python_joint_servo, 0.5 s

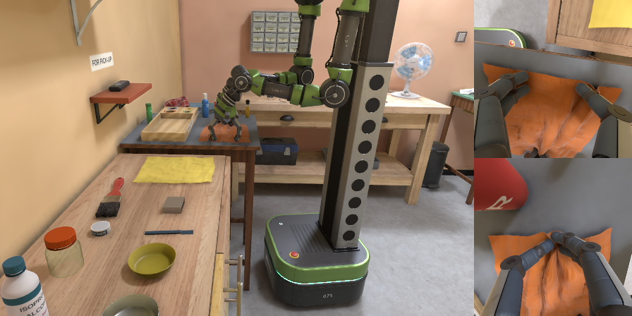R joints -23 -5 104 156 70 31, 459 -114 856, -7 -9 -99, -99 14 5, 1, tips 0 -7 144, 12 5 147, -12 16 145. L joints -19 -3 102 -10 -61 -164, 488 99 856, -2 0 -100, 100 -8 -1, 72, tips 0 44 144, 12 -45 146, -12 -44 146. Torso joints 699. Base. Camera 596 1344 1280, -12 -92 -38, -99 12 2
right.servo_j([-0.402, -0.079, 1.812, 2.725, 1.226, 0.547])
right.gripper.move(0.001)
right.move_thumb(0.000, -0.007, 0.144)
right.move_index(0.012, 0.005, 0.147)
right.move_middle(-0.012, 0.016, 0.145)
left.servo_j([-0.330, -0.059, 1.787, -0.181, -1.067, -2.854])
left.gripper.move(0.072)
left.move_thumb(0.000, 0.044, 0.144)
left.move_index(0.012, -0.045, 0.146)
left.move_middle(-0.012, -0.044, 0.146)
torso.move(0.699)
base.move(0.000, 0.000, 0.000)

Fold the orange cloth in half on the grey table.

right.servo_j([-0.400, -0.080, 1.804, 2.728, 1.219, 0.548])
right.gripper.move(0.002)
right.move_thumb(0.000, -0.008, 0.145)
right.move_index(0.012, 0.001, 0.146)
right.move_middle(-0.012, 0.020, 0.146)
left.servo_j([-0.330, -0.056, 1.814, -0.178, -1.099, -2.860])
left.gripper.move(0.031)
left.move_thumb(0.000, 0.021, 0.143)
left.move_index(0.012, -0.025, 0.145)
left.move_middle(-0.012, -0.027, 0.145)
